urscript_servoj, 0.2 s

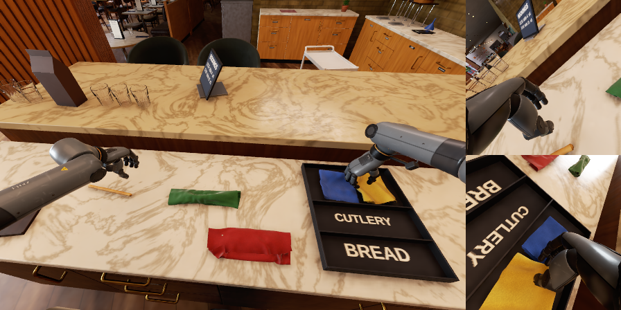R joints 69 62 -89 60 114 -66 -87, 601 -449 56, 0 -44 -90, -2 90 -44, 26, tips 17 25 123, 25 68 125, 6 68 124, -15 68 121. L joints -3 79 -16 109 56 -40 26, 539 439 102, 3 1 -100, -100 9 -3, 35, tips 17 -21 123, 26 -72 125, 6 -72 124, -15 -73 121. Torso joints 809. Base. Head 6 46. Camera 131 8 645, 69 7 -72, 10 -100 0
servoj([1.1961, 1.0835, -1.5559, 1.0460, 1.9844, -1.1439, -1.5115]) # right
rq_move(185) # right
set_thumb([0.017, 0.025, 0.123]) # right
set_index([0.025, 0.068, 0.125]) # right
set_middle([0.006, 0.068, 0.124]) # right
set_ring([-0.015, 0.068, 0.121]) # right
servoj([-0.0541, 1.3819, -0.2852, 1.9073, 0.9745, -0.6945, 0.4602]) # left
rq_move(163) # left
set_thumb([0.017, -0.021, 0.123]) # left
set_index([0.026, -0.072, 0.125]) # left
set_middle([0.006, -0.072, 0.124]) # left
set_ring([-0.015, -0.073, 0.121]) # left
set_torso([0.809])
set_base([0.000, 0.000, 0.0000])
set_head([0.0982, 0.7992])

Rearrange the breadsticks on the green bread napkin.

servoj([1.2061, 1.1104, -1.5400, 1.0744, 2.0038, -1.1633, -1.4977]) # right
rq_move(186) # right
set_ring([-0.015, 0.069, 0.121]) # right
servoj([-0.0557, 1.3836, -0.2833, 1.9093, 0.9749, -0.6950, 0.4614]) # left
rq_move(162) # left
set_index([0.026, -0.073, 0.125]) # left
